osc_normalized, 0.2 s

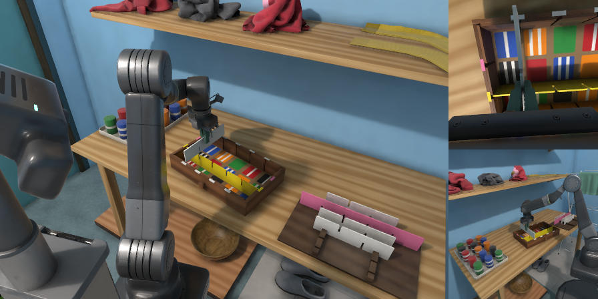R 583 4 114, 8 -4 -100, -46 -89 0, 3. Base. Camera -315 -293 768, 78 19 -60, 24 -97 1

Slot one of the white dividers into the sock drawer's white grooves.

[-0.015, 0.009, -0.044, 0.007, 0.005, -0.007, 0.99, 0.000, 0.000, 0.000]
